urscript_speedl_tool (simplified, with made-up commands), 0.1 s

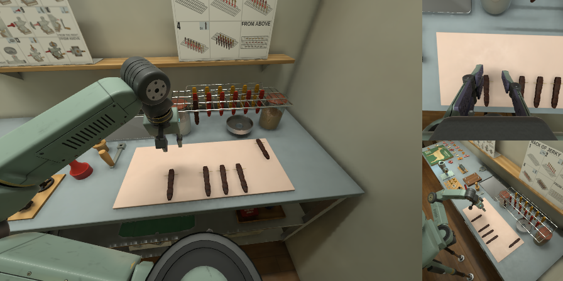R -134 337 347, -4 96 28, 99 0 13, 38. Base. Head -6 43. Camera 476, 0 68 73, 100 0 0

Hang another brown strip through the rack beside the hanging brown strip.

speedl(in_tool([-0.080, -0.065, 0.219, -0.02, -0.79, -0.06]), a=5)
rq_move(175)
set_base([0.000, 0.000, 0.00])
set_head([0.00, 0.00])
